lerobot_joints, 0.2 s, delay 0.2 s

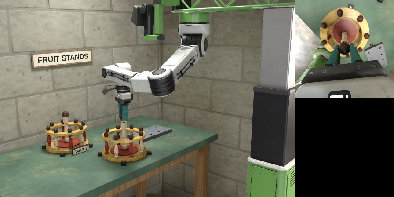R joints -111 71 97 120 -70 -94 102, 561 255 201, 0 0 -100, 93 -36 0, 32. Torso joints 591. Base. Camera -599 1311 625, 67 -71 -21, -73 -68 -1
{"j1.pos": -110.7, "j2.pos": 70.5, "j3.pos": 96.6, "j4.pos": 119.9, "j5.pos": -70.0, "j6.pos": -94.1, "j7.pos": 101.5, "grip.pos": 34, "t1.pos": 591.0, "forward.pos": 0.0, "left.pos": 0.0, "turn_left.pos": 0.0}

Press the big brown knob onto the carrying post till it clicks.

{"j1.pos": -111.1, "j2.pos": 68.9, "j3.pos": 99.2, "j4.pos": 118.4, "j5.pos": -67.2, "j6.pos": -92.3, "j7.pos": 102.5, "grip.pos": 0, "t1.pos": 590.9, "forward.pos": 0.0, "left.pos": 0.0, "turn_left.pos": 0.0}
